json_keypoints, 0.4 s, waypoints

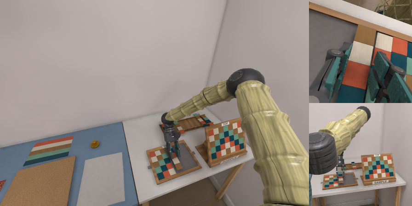R 643 -152 58, -61 -15 -78, -28 96 4, 37. Base. Camera 139 -3 802, 83 -3 -56, -4 -100 0
{"arm": {"points": [716.8, -133.4, 151.0, 651.4, -179.0, 56.9, 635.3, -124.5, 58.9]}, "base": [0.0, 0.0, 0.000]}

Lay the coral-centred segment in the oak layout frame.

{"arm": {"points": [708.6, -136.5, 137.6, 642.8, -173.7, 40.9, 628.5, -124.8, 45.4]}, "base": [0.3, 0.0, 0.000]}
